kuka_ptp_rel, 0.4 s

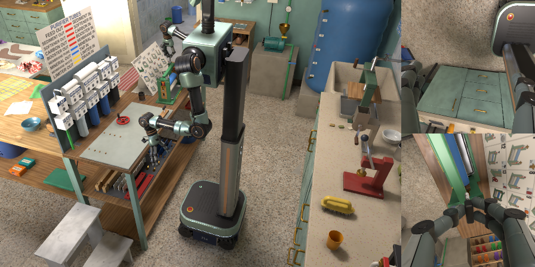R joints 30 38 79 26 -108 1, 529 -523 289, 3 -15 -99, 98 -19 6, 7, tips 0 -11 145, 12 12 146, -12 14 146. L joints -20 8 109 -1 -111 90, 224 313 76, -36 17 -92, -5 -99 -16, 126, tips 0 75 145, 12 -74 147, -12 -74 147. Torso joints 934. Base. Camera -439 1479 1293, 27 -74 -62, -94 -34 -1

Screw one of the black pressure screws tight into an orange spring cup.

R: PTP_REL {A1 -0.05, A2 3.18, A3 -2.19, A4 2.41, A5 1.22, A6 0.54}
R: GRIP(0.0)
L: PTP_REL {A1 0.01, A2 0.27, A3 -0.09, A4 0.35, A5 0.09, A6 0.10}
